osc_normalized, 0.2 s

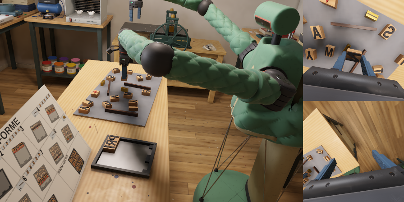R 857 -500 300, 0 0 -100, -22 -98 0, 110. L 784 18 96, 1 0 -100, 15 -99 0, 44. Base. Camera 456 1272 652, 12 -87 -48, -98 -17 8

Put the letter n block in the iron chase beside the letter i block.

[0.000, -0.003, -0.002, 0.000, 0.000, 0.000, -1.00, -0.053, 0.330, -0.001, -0.003, 0.014, -0.273, 0.32, 0.000, 0.000, 0.000]
